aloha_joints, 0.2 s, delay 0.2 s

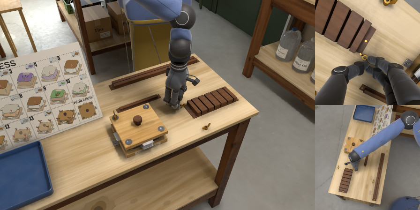R joints 116 17 -129 93 -58 23 -151, 833 -78 884, 0 0 -100, 70 -72 0, 0, tips 0 -7 176, 15 9 178, -15 5 177. Torso joints 603. Base. Camera 1572 -300 1626, -70 14 -70, 20 98 0
[2.031, 0.300, -2.256, 1.616, -1.020, 0.410, -2.633, 0.00, 0.000, -0.007, 0.176, 0.015, 0.009, 0.178, -0.015, 0.005, 0.177, 0.603, 0.000, 0.000, 0.000]

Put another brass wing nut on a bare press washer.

[2.041, 0.302, -2.253, 1.616, -1.027, 0.420, -2.632, 0.00, 0.000, -0.001, 0.173, 0.015, 0.003, 0.176, -0.015, 0.000, 0.175, 0.603, 0.000, 0.000, 0.000]
